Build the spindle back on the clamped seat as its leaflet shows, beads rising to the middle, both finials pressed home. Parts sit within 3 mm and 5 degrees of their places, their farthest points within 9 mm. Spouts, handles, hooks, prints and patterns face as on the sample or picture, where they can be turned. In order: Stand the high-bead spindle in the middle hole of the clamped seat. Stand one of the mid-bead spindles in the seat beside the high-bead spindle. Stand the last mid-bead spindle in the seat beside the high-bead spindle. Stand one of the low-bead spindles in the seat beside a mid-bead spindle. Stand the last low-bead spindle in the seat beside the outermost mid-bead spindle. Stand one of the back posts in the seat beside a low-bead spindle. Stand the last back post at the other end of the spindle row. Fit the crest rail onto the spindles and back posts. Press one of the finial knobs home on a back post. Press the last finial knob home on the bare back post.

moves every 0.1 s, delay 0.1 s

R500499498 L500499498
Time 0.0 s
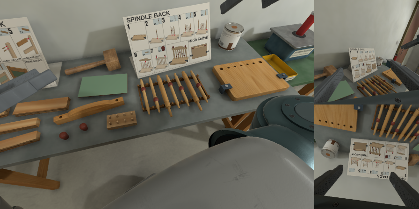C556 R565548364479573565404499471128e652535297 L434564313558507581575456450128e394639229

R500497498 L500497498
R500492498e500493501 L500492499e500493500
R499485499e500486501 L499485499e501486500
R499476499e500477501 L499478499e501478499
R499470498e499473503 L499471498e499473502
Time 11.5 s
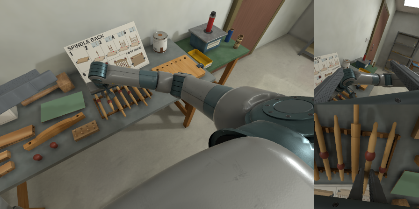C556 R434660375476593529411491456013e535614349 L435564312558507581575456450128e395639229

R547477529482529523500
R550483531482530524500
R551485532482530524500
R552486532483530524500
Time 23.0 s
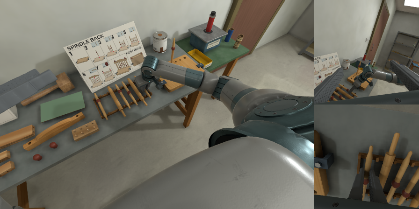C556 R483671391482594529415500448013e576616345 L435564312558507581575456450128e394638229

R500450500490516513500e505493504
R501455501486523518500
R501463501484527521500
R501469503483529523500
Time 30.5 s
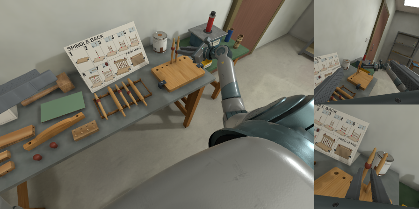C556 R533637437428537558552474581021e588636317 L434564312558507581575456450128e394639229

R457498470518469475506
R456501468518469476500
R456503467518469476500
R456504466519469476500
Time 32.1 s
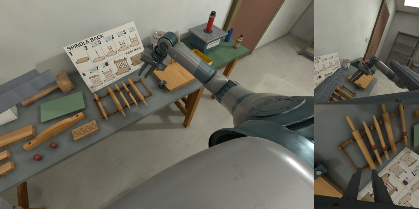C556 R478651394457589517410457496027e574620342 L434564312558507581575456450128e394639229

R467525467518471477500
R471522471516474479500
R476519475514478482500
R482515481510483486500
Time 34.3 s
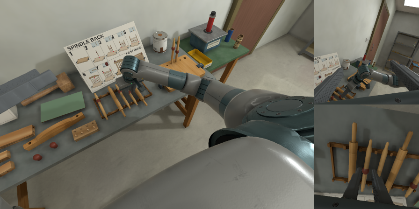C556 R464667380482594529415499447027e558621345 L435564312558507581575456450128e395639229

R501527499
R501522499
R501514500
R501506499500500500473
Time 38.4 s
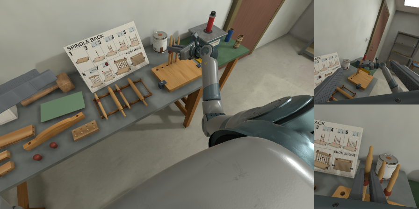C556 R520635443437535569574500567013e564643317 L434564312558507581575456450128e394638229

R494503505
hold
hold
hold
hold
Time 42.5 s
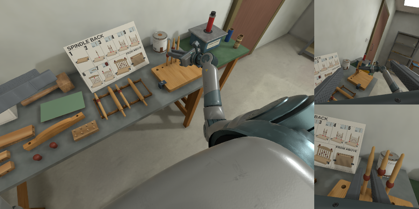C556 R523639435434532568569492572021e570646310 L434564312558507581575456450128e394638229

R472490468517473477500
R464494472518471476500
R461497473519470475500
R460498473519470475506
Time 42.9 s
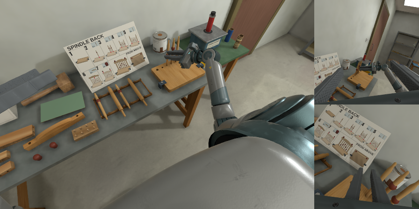C556 R513636425425540552538462584021e579642313 L434564312558507581575456450128e394638229

R459500472519470475500
R458503472519470475500e504482526
R457505472519470475500
R456505472519470475500
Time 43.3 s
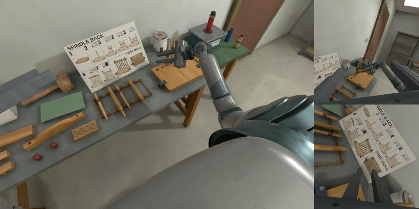C556 R497638416423554534490437577027e582636321 L434564312558507581575456450128e394639229

R456507471518470475500
R457508471518470475500
R458510471518470475500
R459511472519471475500
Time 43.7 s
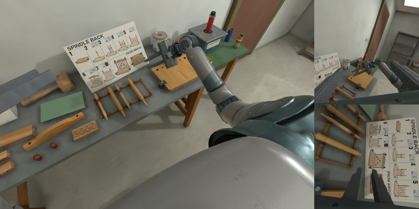C556 R485640408430568524453432556027e580630331 L434564312558507581575456450128e394639229

R459514472519471475500
R460516472519471475500
R462519472518470475500
R463520472518470475500
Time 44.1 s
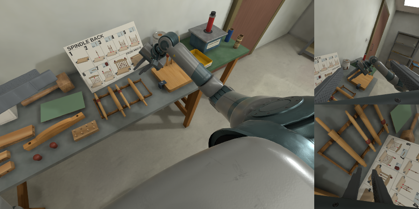C556 R472646399445581519421442521027e571624339 L435564312558507581575456450128e394639229

R465522472518470475500
R465523473519471475500
R466525473519471476500
R467525474518472476500
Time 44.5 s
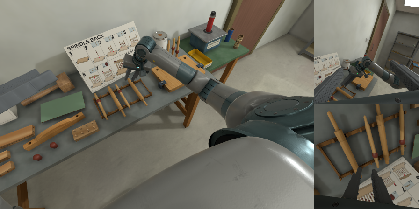C556 R460654390463590522408467482027e559621345 L435564312558507581575456450128e395639229

R471523476516474478500
R476519480514478481500
R482515485511483486500
R487511489508487490500
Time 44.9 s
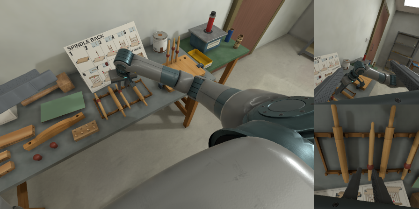C556 R451661383478593529412493453027e547619347 L435564312558507581575456450128e395639229

R493507493
R496502496502496497500
R499500498501499499500
R500499499
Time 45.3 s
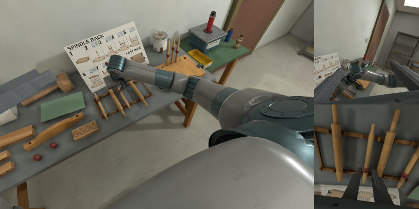C556 R449663382481593532415500447027e544619347 L435564312558507581575456450128e395639229

hold
hold
R501506499
R502513499
R502522499e502511491
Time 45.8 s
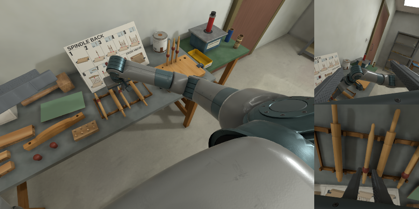C556 R449665382481593532415500448027e544619346 L435564312558507581575456450128e395639229

R502526500500500501500
R502527500
R501523500
R501514499
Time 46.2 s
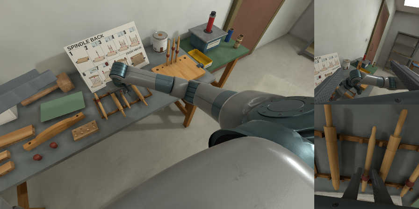C556 R450673382480593532415500448027e546623343 L435564312558507581575456450128e395638229

R501507499500500500473
R500501499
hold
hold
R500498499
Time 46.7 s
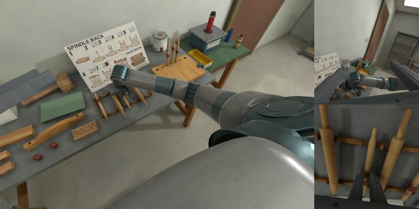C556 R450675382480593532415500448013e546623343 L435564312558507581575456450128e395638229

R500491499
R501481499
R506464501499503502500
R513451503496506505500
R526448508492514511500
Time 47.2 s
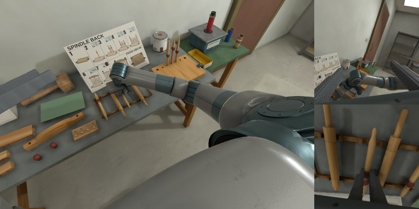C556 R450668382480593531414498449013e547621345 L435564312558507581575456450128e395639229

R538453512487521517500
R548465515484526521500
R553474517482529523500
R555480520482530524500
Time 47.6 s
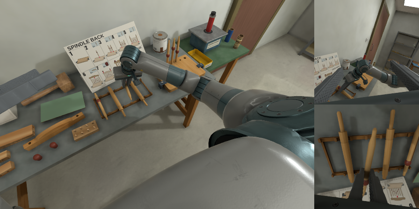C556 R462654386468592524407476471013e562621345 L435564312558507581575456450128e395639229

R555482521482530524500
R555484523482530524500
R555484524482530524500e550510472
R555486527482531524500
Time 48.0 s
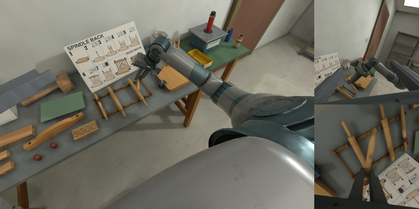C556 R480649393451585519415449511013e582623337 L435564312558507581575456450128e394638229

R556487528482531524500
R556488530483531524500
R557488531483530524500
R557489533483530524500
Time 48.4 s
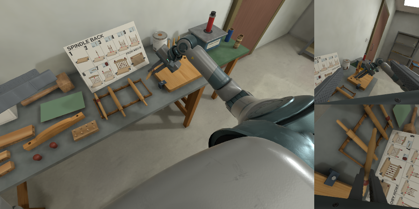C556 R498644403436573522442435549013e594626327 L434564312558507581575456450128e394638229

R557489535482530524500e514511475
R555490536482530523500
R554491537482531523500
R552492538482531523500
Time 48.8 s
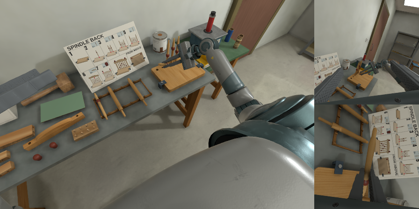C556 R516641415427560532481437576013e598630319 L434564312558507581575456450128e394638229

R549493539482531524500
R547495541482530524500
R544496542483531524500e484509499
R540497545483531524500e480508504
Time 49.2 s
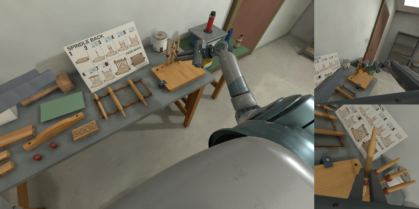C556 R533639428425548546525456586013e596632317 L434564312558507581575456450128e394638229

R536499546482531523500e477507508
R530501548483529523500
R523503549484527521500
R510508547488521516500
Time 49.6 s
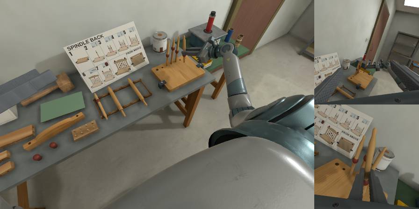C556 R545640443432539562561484578013e589634320 L434564312558507581575456450128e394638229

R497511542492515510500
R487512533496508505500
R483510524
R487506514
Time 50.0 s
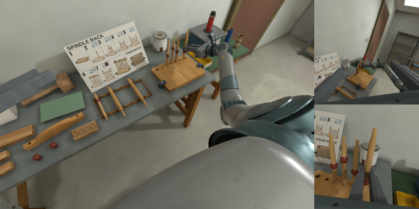C556 R545644457437537569574500567013e581632327 L434564312558507581575456450128e394638229

hold
hold
hold
hold
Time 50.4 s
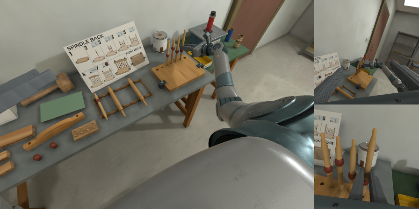C556 R542645460438537569574500567013e580631329 L434564312558507581575456450128e394638229

hold
hold
hold
R499497498
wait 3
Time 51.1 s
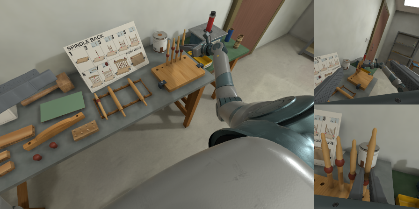C556 R542645460438537569574500567013e580631329 L434564312558507581575456450128e394638229

R499501499
R499503499
R499506498
R500509498
R500512498
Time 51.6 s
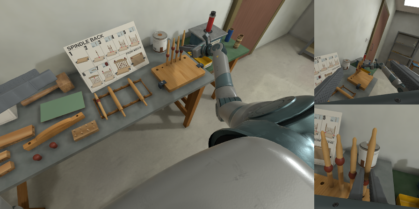C556 R542647459438537569574500567013e579632328 L434564312558507581575456450128e394638229

R500514498
R500519498500501500500
R500525498
R501529497
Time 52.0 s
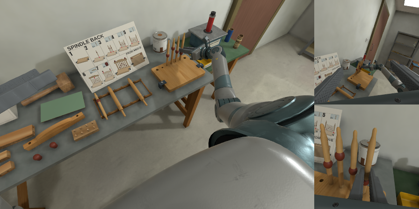C556 R542651460438536570575500567013e578633328 L434564312558507581575456450128e394639229

R501529497
R501526496
R501525497
R500517498
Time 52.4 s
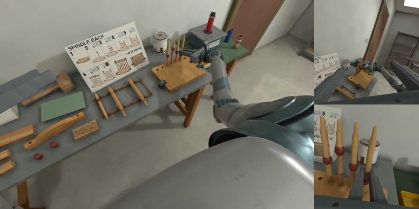C556 R543653461438533571575499566013e577633329 L434564313558507581575456450128e395639231

R499511499
R499506499
R499502499e499498502
hold
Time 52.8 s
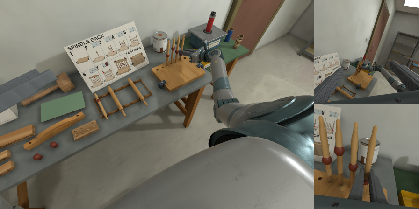C556 R542653460438535570575500566013e577633328 L434564313558507581575456450128e394639229

hold
hold
hold
R500500498500500500500
R500498498501500501500
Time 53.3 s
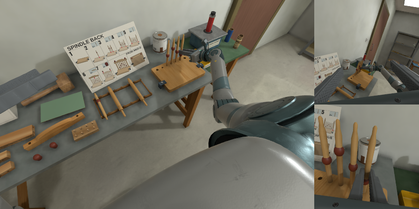C556 R542653460438536570575500566013e577633328 L434564312558507581575456450128e394639229

hold
R500498498501500501510
R500498498500500500508
hold
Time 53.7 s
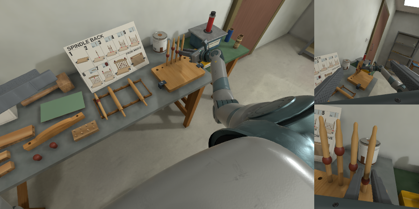C556 R542653459438534570575500566022e577634327 L434564312558507581575456450128e394639229

hold
R501498498
R505495493
R509491486
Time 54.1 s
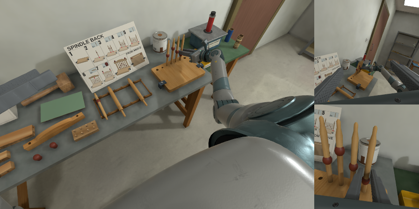C556 R542653459438535570575500566021e577634327 L434564312558507581575456450128e394639229

R511485471501499499500
R507481459503496497500
R487481451505492494500
R466484450507489491500e505517469
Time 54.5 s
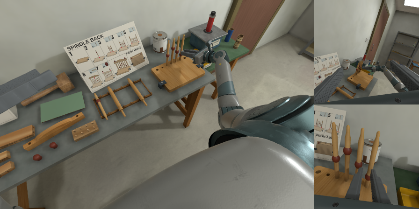C556 R543648446436535569572495569021e583638318 L434564312558507581575456450128e394639229

R447489452508487490500
R438493456509486489500
R435495458509485488500
R435496459510484488500
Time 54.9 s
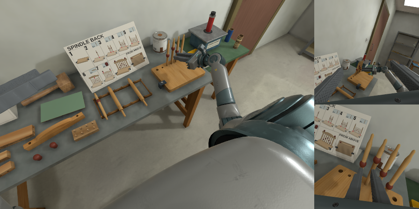C556 R526646434432537563561481577021e582643310 L434564312558507581575456450128e394639229

R435497459510483487500
R435498459511481486506
R435499459512480484500
R435501459512479483500
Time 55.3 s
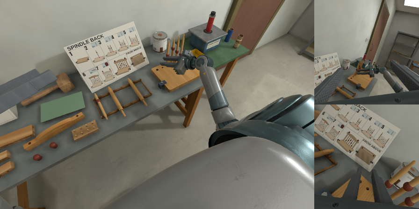C556 R502645419426543552537460584027e579644308 L434564312558507581575456450128e394639229

R436502459513478483500
R436503459513477482500
R437504460514477482500
R437504460515476481500
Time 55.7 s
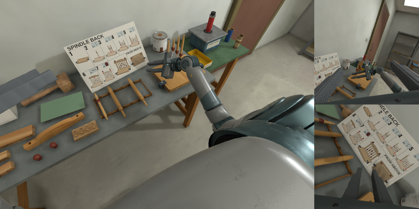C556 R484646408424550542509445583027e576644312 L434564312558507581575456450128e394639229

R438506459515475480500
R439506459516474479500
R441508460516472477500
R444508461517471476500
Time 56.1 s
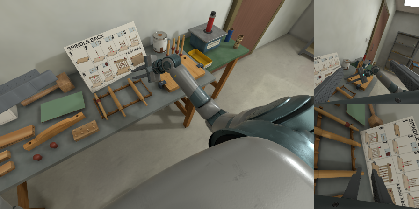C556 R461649393428563529467433566027e569641320 L434564312558507581575456450128e394639229

R448509463518471476500
R452510465518471476500
R456510467518470476500
R459510469518470476500
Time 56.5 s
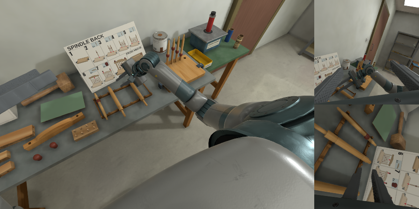C556 R447653384438575522435435540027e557635330 L435564312558507581575456450128e395639229

R462510471518470475500
R464511472517471475500
R467510474518471475500
R469510475518471476500
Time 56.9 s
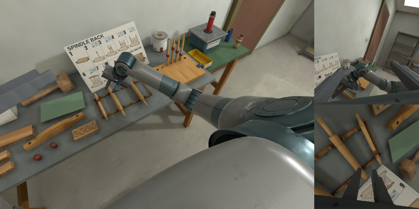C556 R433657373456588521410456497027e542627338 L435564312558507581575456450128e395639229

R471510477518470476500
R473509478517471477500
R477508481515475479500
R481506484513479482500e463476509
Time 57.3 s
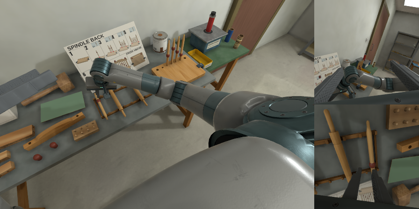C556 R425660367471592526408481465027e527620342 L435564312558507581575456450128e395639229

R486505488510483486500e471475511
R489503491508486489500e477477510
R494502495505491493500
hold
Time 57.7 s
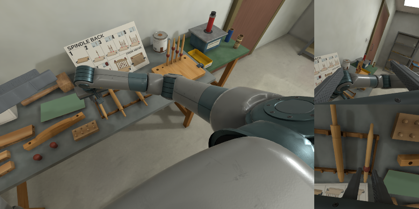C556 R421662364480593532415499448027e519613345 L435564312558507581575456450128e395638229

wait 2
R501499499500500500500
hold
R502503499
R503509500
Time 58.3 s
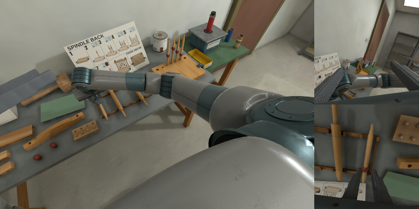C556 R421662364480593532415500448027e518612345 L435564312558507581575456450128e395638229

R503517500
R503524500
R503527500
R502525499
